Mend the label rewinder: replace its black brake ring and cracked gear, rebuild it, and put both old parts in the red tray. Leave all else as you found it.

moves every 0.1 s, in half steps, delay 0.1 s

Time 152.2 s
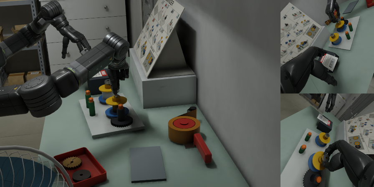C523 R472639581500600500496500600020t515527624i524562626m506564625r490543556l478542551e425609502 L425629652500600500409500541096t515513623i521394624m504394626r488393622l472396602e359619715

R498508499
R498506499
R498506499
R498506499501504498500
R498504499500528500500
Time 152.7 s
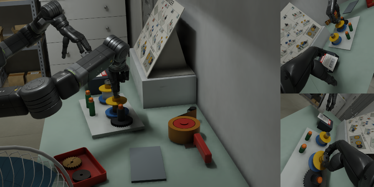C523 R472641581500600500496500600020t515527624i524562626m506564625r490543556l478542551e425610502 L425629652500600500409500541096t515513623i521394624m504394626r488393622l472396602e359619715

R497500498500554500500
R497500498500568500500e477472464
R498500499500566500500
R498500499500544500500
hold
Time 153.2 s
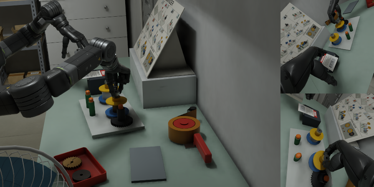C523 R472641581500600500541500591020t514528624i524562626m506564625r490543556l478542551e421606495 L425629652500600500409500541096t515513623i521394624m504394626r488393622l472396602e359619715

hold
Rt505515496
hold
R498498499t502508498i499496499m500497499
R500498500t499500500i500499500m500500501
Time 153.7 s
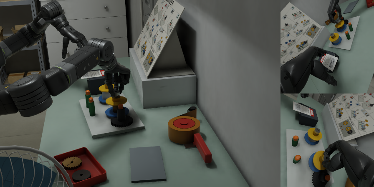C523 R472641581500600500544500590020t515528624i524562626m506564625r490543556l478542551e421605495 L425629652500600500409500541096t515513623i521394624m504394626r488393622l472396602e359619715

R500498503t499499500i500501500m500501500
R503498505t499499500i500502500m500502500
R504498508t500499500i500503500m500503500
R504498508t500499500i500503500m500503500
R496498515t500495500i500510500m500508500r500500503l500499501
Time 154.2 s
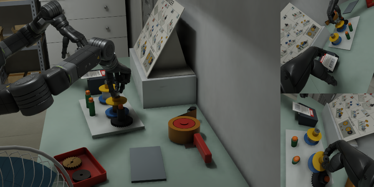C523 R472641583500600500544500590029t514521625i524565626m506567626r490543556l478542551e421605496 L425629651500600500409500541096t515513623i521394624m504394626r488393622l472396602e359619715

R486500527t500496499r500499504l501498505
R488498539t501498499r500498507l500499504
R499496543l500499503e511490534
R520496536t502506499r499501503l500500502e512492537
R535496523t500509499r500500502
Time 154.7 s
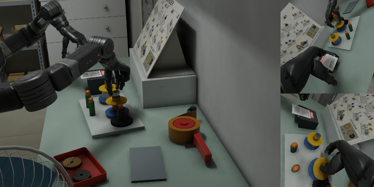C523 R472641590499600500544500590048t517510624i524574626m507574625r490541563l478540556e423604501 L425629651500600500409500541096t515513623i521394624m504394626r488393622l472396602e359619715

R541498499t497510499r500500502l500500502
R538498474t493508500r500499502
R522500456t492503500l500500502
R500500449
R476500456t495494501l501500501
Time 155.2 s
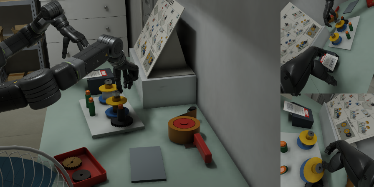C523 R479641588500600500544500590031t515528623i524574626m507574625r490541565l478540558e425604504 L425630652500600499409500541096t515513623i521394624m504394626r488393622l472396602e359619715

R459500471t498490502
R455498495t501489502
R461498520500500500500t505491502l500499501
R478498538t508495501e505486522
R497498546t508500500
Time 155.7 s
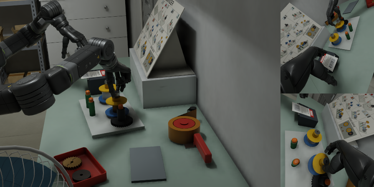C523 R472642585500600500544500590046t509513625i524574626m507574625r490540566l479539560e422605497 L425629651500600500409500541096t515513623i521394624m504394626r488393622l472396602e359619715

R518498539t507505500
R535500523t504509500
R541498499t500511499
R538498474t495510499
R522500456t492505499
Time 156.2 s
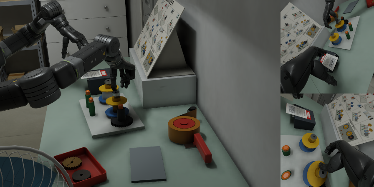C523 R477641592500600500544500590039t524520624i524574626m507574625r490540566l478539560e425604506 L424630652500600499409500541096t515513623i521394624m504394626r488393622l472396602e359619715

R501500447t490499500
R479500453t491493501
R461502469t494486502e481494460
R454500494t500484503
R458498521t505487502
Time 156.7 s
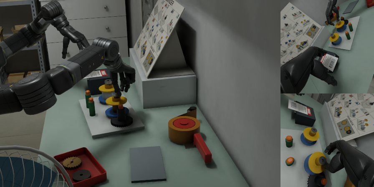C523 R475642583500600500544500590036t507522623i524574626m507574625r490540566l478539560e422605498 L425629651500600500409500541096t515513623i521394624m504394626r488393622l472396602e359619715

R476496537t507493501
R498498544t506498500
R520498536t505503500
R537500521t502506500
R541498497t499509500
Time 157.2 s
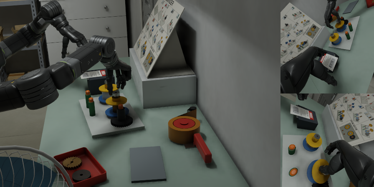C523 R473642592500600500544500590051t520508625i524574626m507574625r490540566l478539560e424603503 L424629652500600500409500541096t515513623i521394624m504394626r488393622l472396602e359619715

R538500474t493511500
R525500456t489508500
R505502445t489501500
R480502451t489494500e482500455
R460502466t493488501e481494460
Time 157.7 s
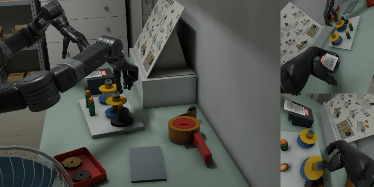C523 R479641586500600500544500590027t515531622i524574626m507574625r490540566l478539560e424605503 L425630652499600499409500541096t515513623i521394624m504394626r488393622l472396602e359619715

R452500493t498485502
R457498519t503488502
R476500537t506493501
R501500544t507499501
R523500536t506503500
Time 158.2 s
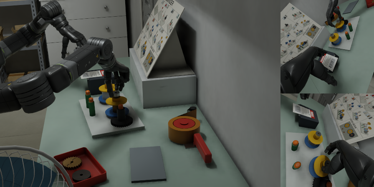C523 R471642588500600500544500590050t510509624i524574626m507574625r490540566l478539560e422604498 L424629651500600500409500541096t515513623i521394624m504394626r488393622l472396602e359618715

R537500521t504509500
R541500499t499513500
R538498474t494513499
R523500455t491509499
R499500446t489502499e487502462
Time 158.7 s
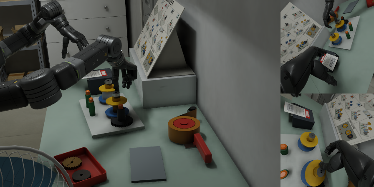C523 R479642591500600500544500590035t521524624i524574626m507574625r490540566l478539560e425605506 L425630652500600499409500541096t515513623i521394624m504394626r488393622l472396602e359619715

R476502453t491495501e482498455
R461500469t494489502e482496461
R460500486t500486502
Rt505488502
R488498499t508493501
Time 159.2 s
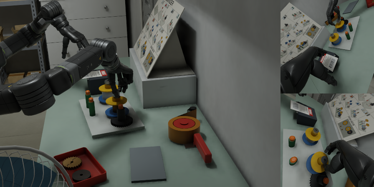C523 R473642583500600500544500590040t507519624i524574626m507574625r490540566l478539560e422605497 L425629651500600500409500541096t515513623i521394624m504394626r488393622l472396602e359619715

Rt506498501
Rt503503500
Rt501505500
hold
hold
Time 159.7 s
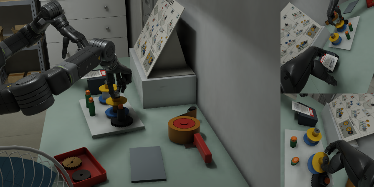C523 R473642583500600500544500590041t515517625i524574626m507574625r490540566l478539560e421605496 L425629652500600500409500541096t515513623i521394624m504394626r488393622l472396602e359619715

R500498497
Rt500503500
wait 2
R488498516
R481500531t500503499
R489500543
R508498545t503507499
